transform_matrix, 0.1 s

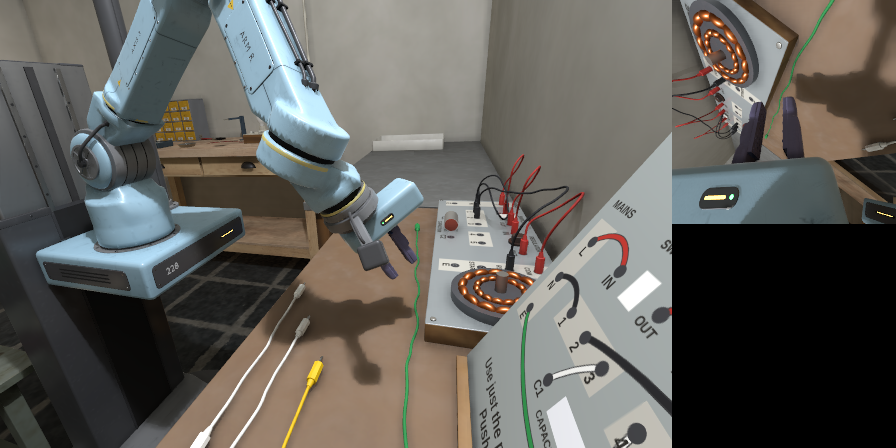R 631 -112 96, 45 26 -86, -69 -51 -51, 21. Base. Camera 693 -494 304, -31 88 -35, 95 31 -7
matrix: 0.572 -0.687 0.448 0.631 -0.819 -0.514 0.257 -0.112 0.054 -0.513 -0.857 0.096; gripper: 0.021
base: 0.000 0.000 0.000

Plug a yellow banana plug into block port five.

matrix: 0.497 -0.783 0.374 0.616 -0.865 -0.412 0.288 -0.138 -0.071 -0.467 -0.881 0.092
